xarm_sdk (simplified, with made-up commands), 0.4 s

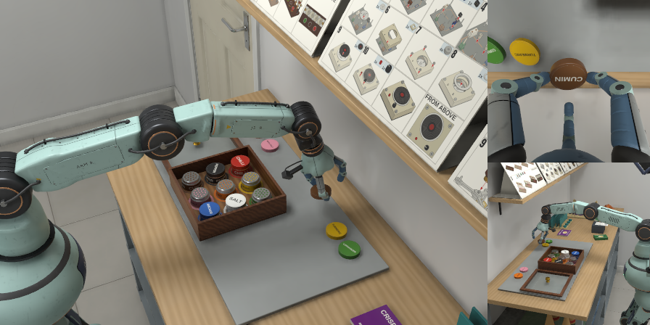R 770 -122 963, 30 1 -95, 47 87 16, 64, tips 0 -39 144, 32 21 149, -37 22 147. Base. Camera 123 -1206 2052, 28 73 -62, 92 -39 -5
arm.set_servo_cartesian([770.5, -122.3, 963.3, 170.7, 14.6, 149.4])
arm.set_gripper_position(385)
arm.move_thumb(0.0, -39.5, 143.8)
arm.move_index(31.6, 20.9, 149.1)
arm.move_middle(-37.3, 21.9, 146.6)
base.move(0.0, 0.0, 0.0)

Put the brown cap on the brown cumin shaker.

arm.set_servo_cartesian([713.4, -74.0, 985.6, 171.2, 14.1, 154.3])
arm.set_gripper_position(296)
arm.move_thumb(0.0, -33.5, 142.5)
arm.move_index(25.7, 13.1, 148.1)
arm.move_middle(-37.6, 22.0, 146.6)
base.move(0.0, 0.1, 0.0)
